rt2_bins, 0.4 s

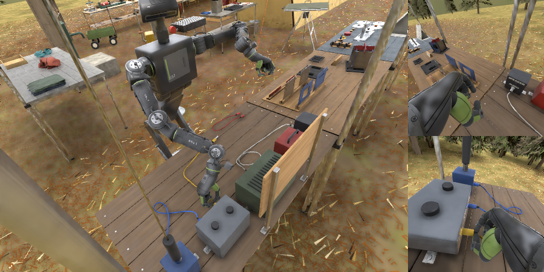R 655 -366 35, 42 -10 -90, -23 -97 0, 0, tips 16 37 106, 20 53 108, 7 45 63, -10 43 56, -22 42 50. L 455 336 269, 40 -24 -88, -51 -86 0, 10, tips 17 -29 106, 17 -65 108, 6 -44 74, -10 -40 66, -22 -40 59. Base. Camera 1023 -676 827, -58 49 -65, 71 69 -11

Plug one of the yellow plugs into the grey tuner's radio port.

0 124 128 126 128 128 128 255 128 128 128 128 128 128 128 128 128 128 128 128 128 128 128 128 128 128 128 128 128 227 128 128 128 128 128 128 128 128 128 128 128 128 128 128 128 128 128 128
